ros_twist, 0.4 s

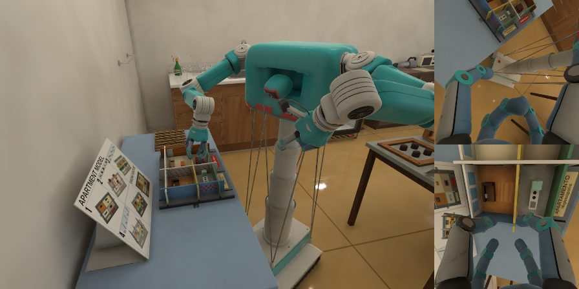R 479 -132 192, 19 -11 -97, -28 95 -16, 40, tips 0 -27 123, 27 0 123, 0 27 123, -27 0 123. L 462 302 396, -23 -61 -76, -25 -72 65, 72, tips 0 102 102, 33 0 123, 0 17 79, -33 0 123. Base. Camera 965 589 681, -57 -68 -46, -76 66 -2

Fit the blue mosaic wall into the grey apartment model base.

right_twist: {linear: {x: -0.106, y: -0.032, z: 0.062}, angular: {x: 0.00, y: 0.00, z: 0.00}}
right_gripper: {position: 0.040}
right_thumb: {thumb_x: 0.000, thumb_y: 0.000, thumb_z: 0.000}
right_index: {index_x: 0.000, index_y: 0.000, index_z: 0.000}
right_middle: {middle_x: 0.000, middle_y: 0.000, middle_z: 0.000}
right_ring: {ring_x: 0.000, ring_y: 0.000, ring_z: 0.000}
left_twist: {linear: {x: 0.000, y: 0.000, z: 0.000}, angular: {x: 0.00, y: 0.00, z: 0.00}}
left_gripper: {position: 0.072}
left_thumb: {thumb_x: 0.000, thumb_y: 0.000, thumb_z: 0.000}
left_index: {index_x: 0.000, index_y: 0.000, index_z: 0.000}
left_middle: {middle_x: 0.000, middle_y: 0.000, middle_z: 0.000}
left_ring: {ring_x: 0.000, ring_y: 0.000, ring_z: 0.000}
cmd_vel: {linear: {x: 0.000, y: 0.000}, angular: {z: 0.000}}
